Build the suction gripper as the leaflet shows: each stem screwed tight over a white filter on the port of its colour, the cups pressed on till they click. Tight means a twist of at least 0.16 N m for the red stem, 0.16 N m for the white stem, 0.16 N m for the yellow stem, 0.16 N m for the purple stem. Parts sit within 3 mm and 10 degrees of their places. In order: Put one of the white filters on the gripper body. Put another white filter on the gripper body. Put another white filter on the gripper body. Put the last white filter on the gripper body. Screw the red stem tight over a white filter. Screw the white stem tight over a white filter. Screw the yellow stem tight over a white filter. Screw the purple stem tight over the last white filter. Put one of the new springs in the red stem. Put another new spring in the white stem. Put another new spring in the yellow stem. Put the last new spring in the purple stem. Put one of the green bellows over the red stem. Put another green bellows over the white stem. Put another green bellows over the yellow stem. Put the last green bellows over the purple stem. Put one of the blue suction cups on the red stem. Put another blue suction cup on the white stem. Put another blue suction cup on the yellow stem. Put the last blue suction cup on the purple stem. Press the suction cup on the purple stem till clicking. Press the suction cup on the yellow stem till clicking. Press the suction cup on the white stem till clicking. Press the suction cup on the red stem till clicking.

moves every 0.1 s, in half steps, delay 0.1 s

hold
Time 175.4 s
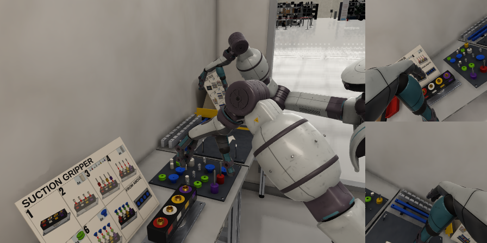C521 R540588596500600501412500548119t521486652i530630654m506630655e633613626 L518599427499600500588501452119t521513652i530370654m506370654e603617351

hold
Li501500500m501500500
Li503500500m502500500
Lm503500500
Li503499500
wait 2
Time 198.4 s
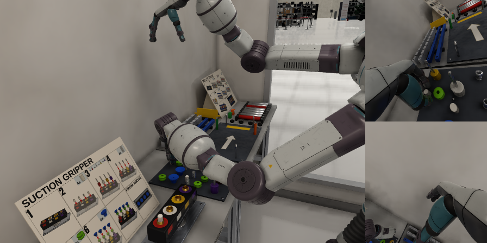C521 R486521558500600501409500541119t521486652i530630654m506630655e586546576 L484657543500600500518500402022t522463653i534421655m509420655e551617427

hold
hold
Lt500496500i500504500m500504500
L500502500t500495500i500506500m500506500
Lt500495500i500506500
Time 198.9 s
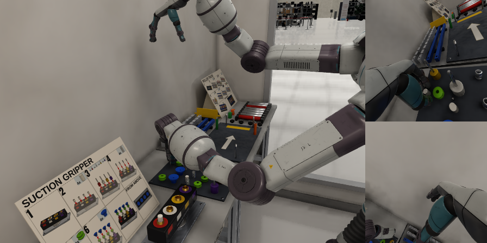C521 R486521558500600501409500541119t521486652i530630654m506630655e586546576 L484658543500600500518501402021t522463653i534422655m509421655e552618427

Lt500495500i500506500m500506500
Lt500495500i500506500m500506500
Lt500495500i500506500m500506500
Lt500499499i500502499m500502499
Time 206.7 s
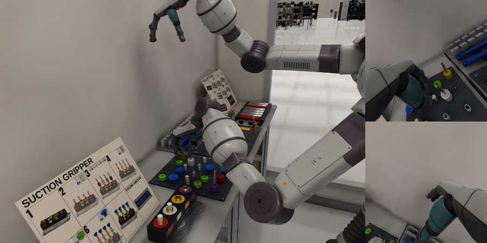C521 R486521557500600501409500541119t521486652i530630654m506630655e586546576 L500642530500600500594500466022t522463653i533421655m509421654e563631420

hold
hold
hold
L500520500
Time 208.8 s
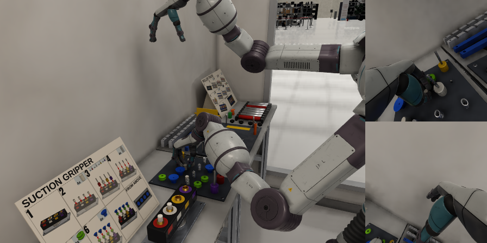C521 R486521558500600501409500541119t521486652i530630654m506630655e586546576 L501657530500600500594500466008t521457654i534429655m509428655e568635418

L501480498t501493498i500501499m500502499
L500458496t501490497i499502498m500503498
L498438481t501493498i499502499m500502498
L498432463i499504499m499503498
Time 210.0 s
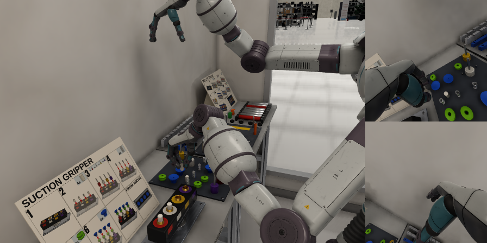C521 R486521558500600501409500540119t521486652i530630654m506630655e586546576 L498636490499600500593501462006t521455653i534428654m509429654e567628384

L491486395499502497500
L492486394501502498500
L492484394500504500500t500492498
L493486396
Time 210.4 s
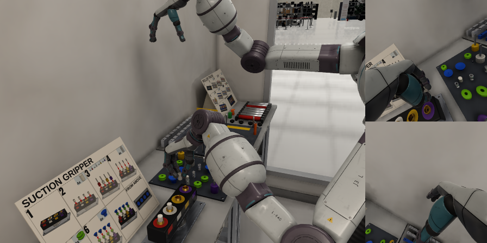C521 R486521558500600501409500540119t521486652i530630654m506630655e586546576 L496633468499600500592501460006t521455653i534428654m509429654e572623363

L493488405499502497500e524460414
L493494419499502497500
L493506445500502500500t501493498i499504499m500503499
L498522472t501494498m500502499
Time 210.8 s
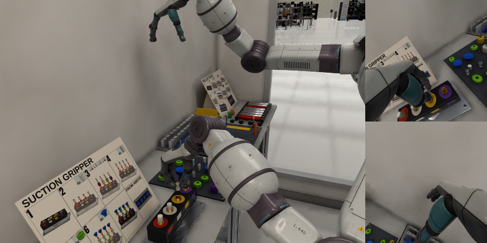C521 R486521557500600501409500540119t521486652i530630654m506630655e586546576 L495631452499600500591501459006t521455653i534428654m509429654e576617350

L500518491t501493498m500503499
Lt501494499m500502499
L499500502
hold
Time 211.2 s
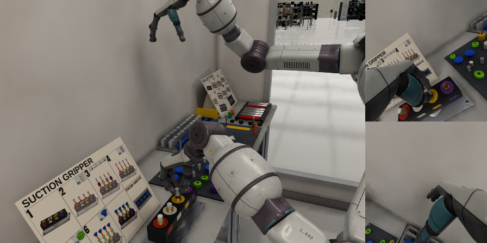C521 R486521558500600501409500541119t521486652i530630654m506630655e586546576 L494634450499600500591501458006t521455653i533428655m509429654e579616347

hold
hold
L501508498
L503516499
L503520499
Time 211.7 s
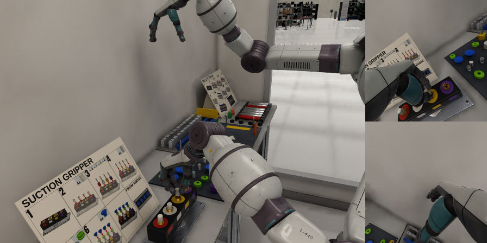C521 R486521558500600501409500541119t521486652i530630654m506630655e586546576 L495635449499600500591501458006t521455654i533428655m509429654e579616347

L500516500t500496498i500503499
L500510500t500499500i500501500m500501500
Lt500501500i500499500m500499500
L500500500
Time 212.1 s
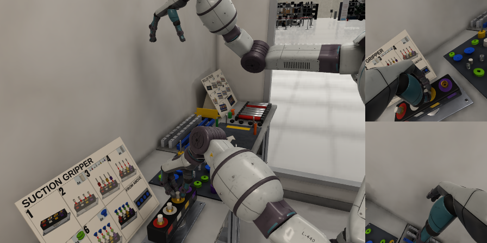C521 R486521558500600501409500541119t521486652i530630654m506630655e586546576 L495638449499600500591501459007t521456654i534428655m509428655e580617347

Lt500501500i500499500m500499500
Li500499500m500499500
Lt500503500i500497500m500496500
Lt500507500i500492500m500492500
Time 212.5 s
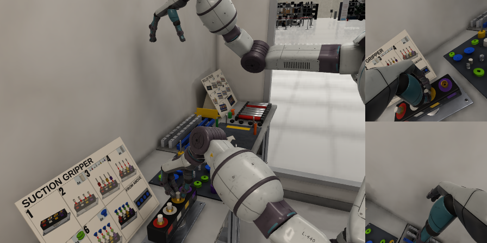C521 R486521558500600501409500541119t521486652i530630654m506630655e586546576 L495638449499600500591501458010t521457654i534427655m509427655e580617347

Lt501507500
Li500496500m500496500
hold
hold
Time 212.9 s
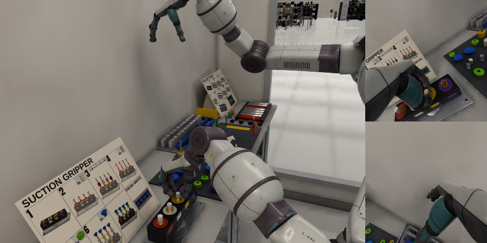C521 R486521558500600501409500541119t521486652i530630654m506630655e586546576 L495638449499600500591501459024t521464654i534419655m509420655e580617347

hold
hold
L500486500
L500470500
L500454500
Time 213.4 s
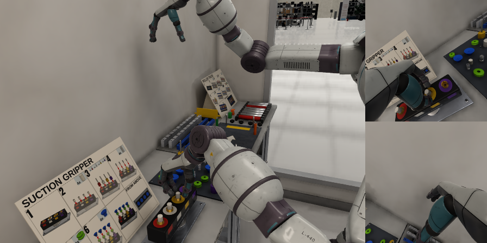C521 R486521558500600501409500541119t521486652i530630654m506630655e586546576 L495636449499600500591501459024t522464654i534420655m509420655e580617347

L500450500
L500458500
L498468499
L500484500
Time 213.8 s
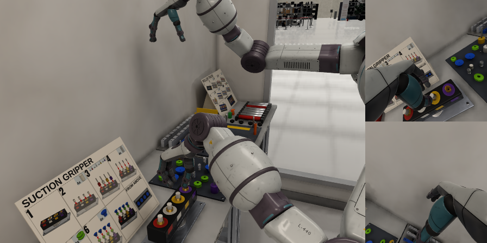C521 R486521558500600501409500541119t521486652i530630654m506630655e586546576 L495626449499600500591501459024t522464654i534420655m509420655e576614347

L500494500
hold
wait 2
Lt499505501i499493502m499504497
Lt499520502i496477503m498518483
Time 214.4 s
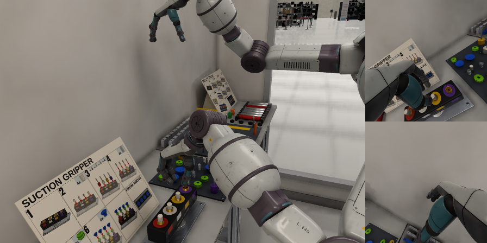C521 R486521558500600501409500541119t521486652i530630654m506630655e586546576 L495626449499600500591501459024t522464654i534419655m509420654e576614347

Lt500537501i496463501m498525462
Lt501542498i493463498m500520448
Lt501531496i493473495m501509462
Li492486496
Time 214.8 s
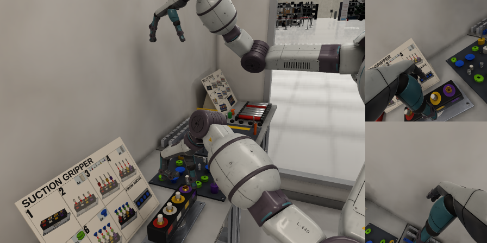C521 R486521558500600501409500541119t521486652i530630654m506630655e586546576 L495626449499600500591501459076t522508654i526376655m508446602e576614347

Lm501500493
Lm500499495
L499498502t500495501i500502500m500499496
L500492513t500491501i500505502
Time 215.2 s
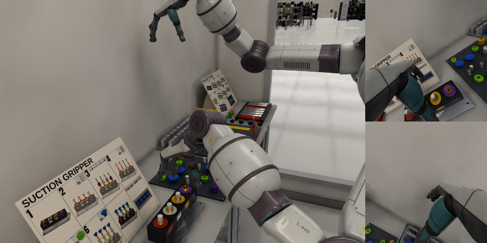C521 R486521558500600501409500541119t521486652i530630654m506630655e586546576 L495626449499600500591501459085t522513652i521370653m508446594e576614347

L503488530500502500500t500488501i500508502
L508500557t500489500i500510501
L511520581500504500500t500489500i500511501
L512530597500504500500t500489500i500510500
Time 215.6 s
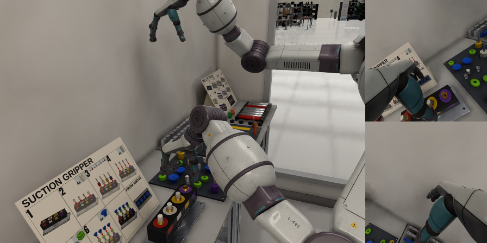C521 R486521557500600501409500541119t521486652i530630654m506630655e586546576 L496626460499600500590501457063t522497653i522383655m508446593e571617356

L514530603500504500500t500489500i500510500
L513530605500504500500t500489500i500510500
L515530605500506500500t500489500i500511500
L515532605500506500500t500490500i500511500
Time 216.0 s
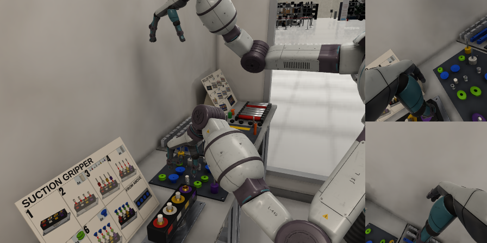C521 R486521558500600501409500541119t521486652i530630654m506630655e586546576 L499632482500600500589500454043t522484653i522395655m508446593e567625375

L514532603t500491500i500511500
L511530595501504503500t499492500i500511500
L511530581501504503500t500492500i501511500
L508532553t500491500i501511500
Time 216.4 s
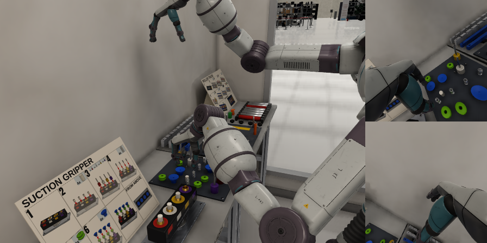C521 R486521558500600501409500541119t521486652i530630654m506630655e586546576 L501639502500600499587500451026t521474653i522409655m508446593e565629391

L506532525502502501500t500491500i500506500
L502520505t500497500i500506500
Lt500497500i500504500
L498500499t500498499i501504499m500500499
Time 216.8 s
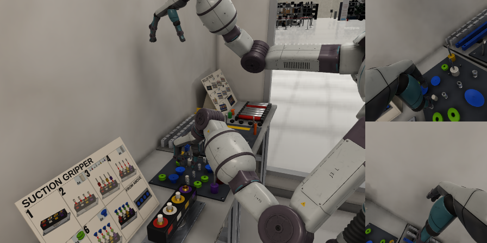C521 R486521557500600501409500540119t521486652i530630654m506630655e586546576 L502643505499600500587501451015t521467653i523417655m508446593e566631393

Lt500499500i500502500
Li500502500
Lt500497499i500504499m500500499
Lt500499500i500501500m500500501
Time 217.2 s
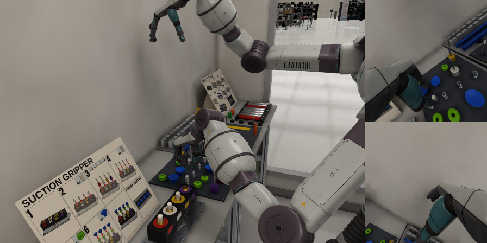C521 R486521558500600501409500541119t521486652i530630654m506630655e586546576 L502643506499600500587501451012t522465653i523420655m508446592e567631393

Li500499500m500500501
hold
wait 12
L500518500
L500540500e509506491
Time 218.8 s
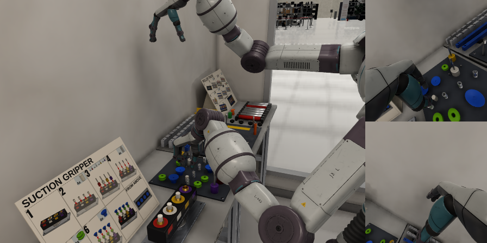C521 R486521558500600501409500541119t521486652i530630654m506630655e586546576 L502643506499600500587501451012t522465653i523420655m508446593e567631393

L500556500
L498558499
L502548501
L503534499
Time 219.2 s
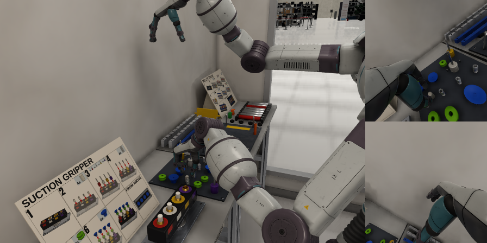C521 R486521558500600501409500541119t521486652i530630654m506630655e586546576 L502653506499600500587501451012t522465653i523420655m508446593e569633391

L500516500
hold
hold
hold
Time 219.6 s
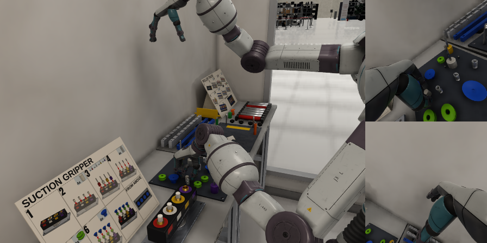C521 R486521558500600501409500541119t521486652i530630654m506630655e586546576 L502658506499600500587501451012t522465653i523420655m508446593e571634391

L500502500t500497500i500502500
Lt500495500i500504500
L500502500
Lt500496500i501504500
Lt500496500i501504500
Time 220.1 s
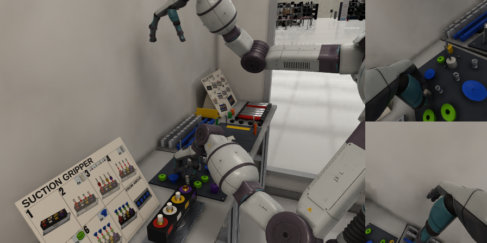C521 R486521558500600501409500541119t521486652i530630654m506630655e586546576 L502658506499600500587501451006t522461653i523423655m508446593e571634391

Lt500496500i501504500
Lt499500500i499500500
L500496500t500497499i500503499m500500499
L500480500t501494498i501506498m500500496
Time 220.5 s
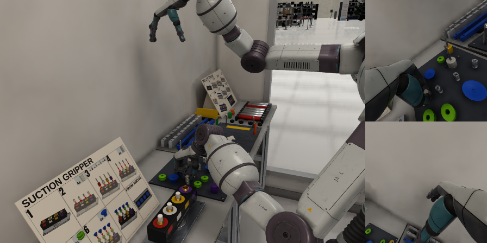C521 R486521558500600501409500541119t521486652i530630654m506630655e586546576 L502658506499600500587501451003t521459654i524425655m508446593e571634391

L499460497t501491497i501509497
L499438488m500500496
L499426475498498499500t501492498m500500496
L498424454i501508498m500500496
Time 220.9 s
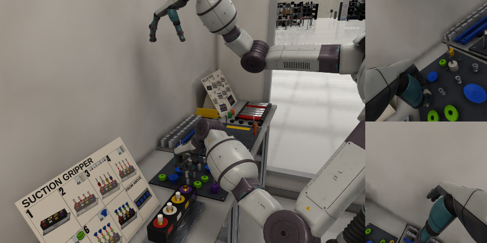C521 R486521558500600501409500541119t521486652i530630654m506630655e586546576 L502648504499600500587501451001t521457653i524426654m508446589e568631390

L497432434501496498500m500500496
L498450414501494498500m500500496e499474430
L497466403498494499500
L495478397498494499500m500500496
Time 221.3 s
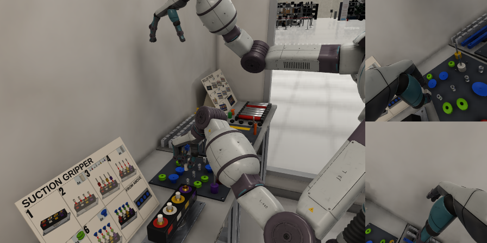C521 R486521558500600501409500540119t521486652i530630654m506630655e586546576 L501636489499600500589501454001t521457653i524426655m508445584e568626377

L497482398498494499500
L498486408501494498500m500499497
L498492423
L499508448498496499500
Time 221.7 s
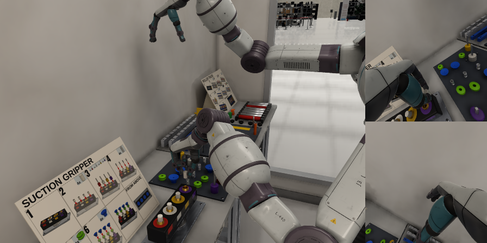C521 R486521557500600501409500540119t521486652i530630654m506630655e586546576 L501632471499600501590501457001t521457653i524426655m509445580e572623364

L498520472
L500518491
L498508499
hold
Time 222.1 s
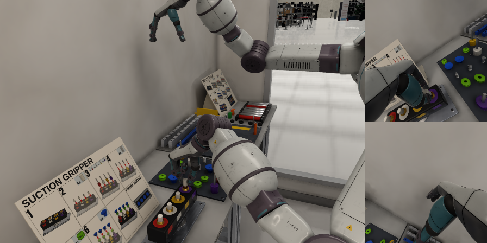C521 R486521558500600501409500541119t521486652i530630654m506630655e586546576 L501635464499600500591501459002t521457653i524426655m509444579e575622357

hold
L500508500
L500514500
L500520500
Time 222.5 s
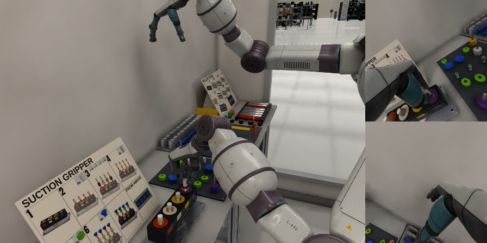C521 R486521558500600501409500541119t521486652i530630654m506630655e586546576 L500635464499600500591500459002t521457653i524426655m509444579e575622357

L499518502t501494498i501506498m500500499
Lt500498499i500502499m500500499
L500502500t500501500i500499500m500500501
Lm500500501
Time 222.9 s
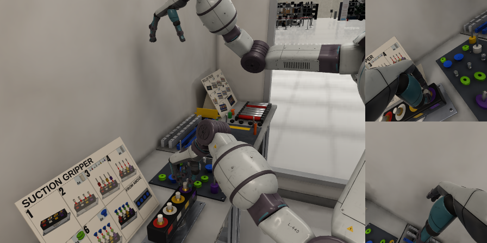C521 R486521558500600501409500541119t521486652i530630654m506630655e586546576 L500639464500600500591500459003t521458653i524426654m509444579e577623357

Lt500501500i500499500
Lt500501500i500499500
Lt500503500i499497500
Lt500506500i499494500m500500502
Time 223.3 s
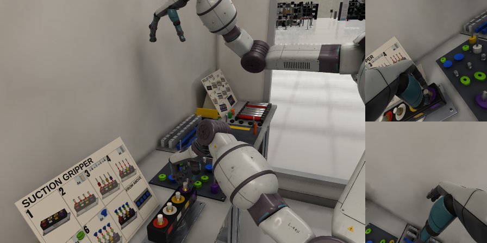C521 R486521558500600501409500541119t521486652i530630654m506630655e586546576 L500639464499600500591500459005t521460653i524424655m509444580e577623357

Lm500499505
Lm500501508
Lm500501504
Lm500503506
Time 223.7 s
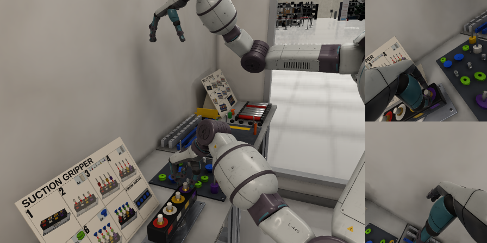C521 R486521558500600501409500541119t521486652i530630654m506630655e586546576 L500639464499600500591500459013t521465653i523418655m509444584e577623357

Lm500501505
Lm500501504
Lm500499503
L500498500
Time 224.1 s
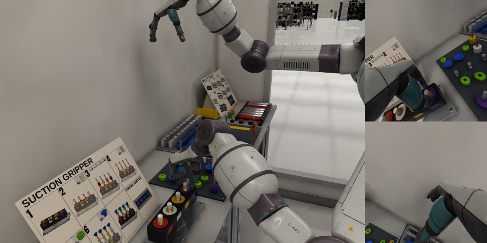C521 R486521558500600501409500541119t521486652i530630654m506630655e586546576 L500639464499600500591500459013t521465653i523418655m509447591e577623357

L500486500m500499502
L500472500
L500456500
L500452500
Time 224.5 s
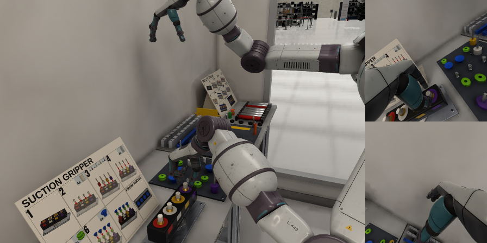C521 R486521558500600501409500541119t521486652i530630654m506630655e586546576 L500635464499600500591501459013t521465653i523418655m509446593e575622357

L500456500
L500468500
L500484500
hold
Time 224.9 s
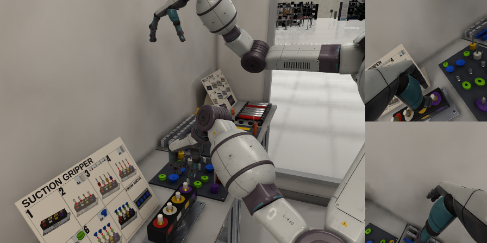C521 R486521558500600501409500541119t521486652i530630654m506630655e586546576 L501627464499600500591501459013t521465653i523418655m509446593e572620358

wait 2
Lt500505502i500493502m499500505
Lt500520503i499477503m498493527
Lt500535501i506464501m497465552
Lt501539498i506467498m501435553
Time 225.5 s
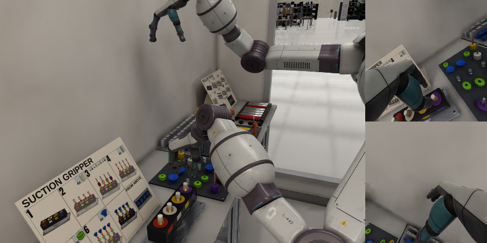C521 R486521558500600501409500541119t521486652i530630654m506630655e586546576 L500626464499600500591500459024t521472655i523409657m507446601e572619359

Lt501530496i508478497m503439533
Li506486497m501456510
Lm501480500
hold
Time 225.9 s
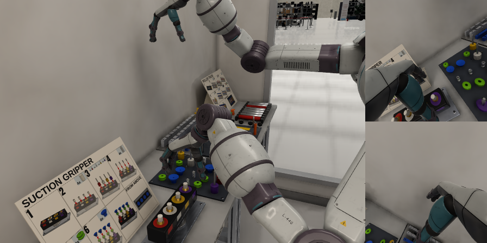C521 R486521558500600501409500541119t521486652i530630654m506630655e586546576 L500627464499600500591500459115t522511653i532373655m509379655e572619359

hold
L507488508t500493501i500503500m500503500
L517480520t500489501i500506500m500507500
L535488537500498500500t499487501i500509500m500510500
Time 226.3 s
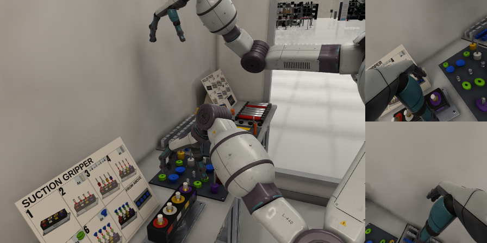C521 R486521557500600501409500541119t521486652i530630654m506630655e586546576 L501626464500600500591500459119t522512652i533372654m509371654e571619359

L551504554500496500500t499489500i501508499m500511500
L563510567500496500500t500489500i501508499m500511500
L569508572500496500500t500489500i500509500m500511500
L571510573498496499500t500489500i500510500m500511500e495528564
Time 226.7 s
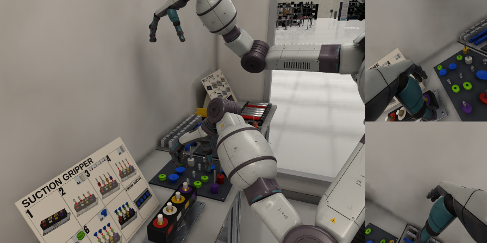C521 R486521558500600501409500541119t521486652i530630654m506630655e586546576 L512625476499600500592501461089t521495653i534386654m509386654e570626371

L571512573498494499500t500489500i500511500m500511500e495528569
L571512573t500489500i500511500m500511500
L569512572500496500500t500490500i500511500m500511500
L561512566500496500500t500491500i500511500m500511500
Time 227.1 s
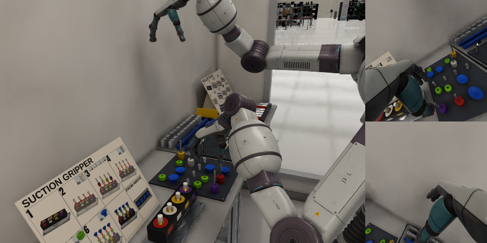C521 R486521558500600501409500541119t521486652i530630654m506630655e586546576 L528628492499600500593501464062t521481653i534399654m509399654e570632386

L551514554500496500500t500503500i500502500m500502500
L534520535t500499500i500502500m500501500
L517526515t500502500i500501500m500501500
L507520504t500496500i500505500m500505500
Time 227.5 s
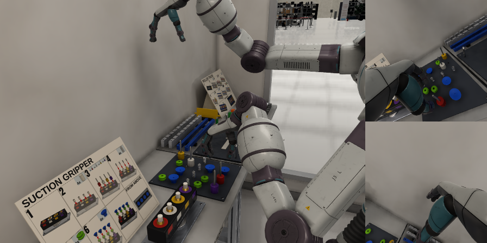C521 R486521558500600501409500541119t521486652i530630654m506630655e586546576 L537631502499600500594501467053t521479653i534405655m509405654e573636394

Lt500496500i500505500
Lt500498500i500501500m501500500
Lt500495500i500502500m500501500
L499500502t500498500m500502500
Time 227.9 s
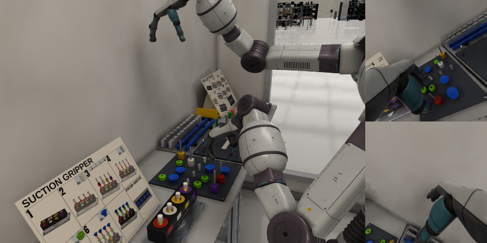C521 R486521557500600501409500540119t521486652i530630654m506630655e586546576 L537633502499600500594501467046t521475653i534409655m509409654e573636393

Lm500502500
Lt500495499i500504500m500504500
Lt500501500i500500501m500500501
Lt500501500i500499500
